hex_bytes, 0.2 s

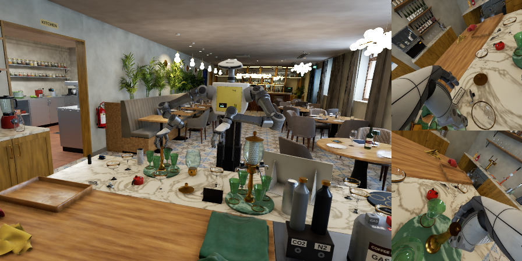R -247 501 1731, 2 100 -1, -91 1 -41, 32, tips 14 24 134, 26 71 135, 7 74 135, -11 47 60. L 162 404 1495, 0 100 0, 66 0 75, 77, tips 11 -4 134, 26 -97 136, 7 -98 135, -11 -44 71. Base. Camera 702, 1 21 98, 100 -3 0

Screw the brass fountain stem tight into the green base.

7FB8088037FB7EDBFCD548008008008008008008008008008008008007FD7FD802800800800400800800800800800800800800800800800800800800800
